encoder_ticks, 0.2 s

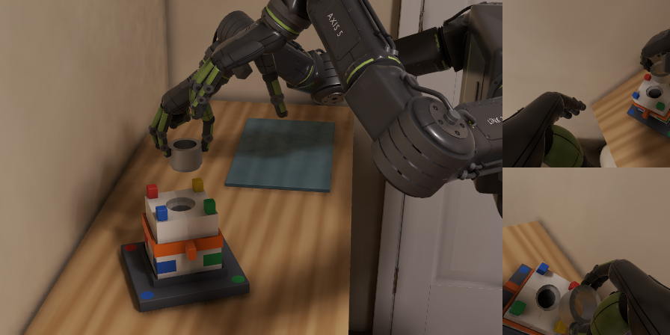R joints 68 5 -48 80 34 -91 31, 591 16 246, 0 -1 -100, 95 32 -1, 52, tips 15 14 125, 24 81 126, 6 82 125, -10 43 56, -22 42 51. L joints 106 55 -70 112 80 -97 55, 464 230 408, 0 0 -100, -100 0 0, 96, tips 15 12 123, 21 -106 124, 4 -106 125, -13 -107 122, -28 -104 102. Torso joints 449. Base. Camera 327 1281 823, 10 -90 -43, -99 -12 0
2819,2111,1503,2961,2440,1013,2399,52,15,14,125,24,81,126,6,82,125,-10,43,56,-22,42,51,3258,2676,1249,3326,2959,947,2669,96,15,12,123,21,-106,124,4,-106,125,-13,-107,122,-28,-104,102,449,0,0,2048

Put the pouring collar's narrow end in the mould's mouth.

2815,2064,1481,2903,2428,1064,2378,37,18,49,115,22,62,123,6,64,121,-10,43,55,-22,42,51,3259,2674,1249,3326,2960,946,2670,96,15,12,123,21,-106,124,4,-106,125,-13,-107,122,-28,-104,102,449,0,0,2048
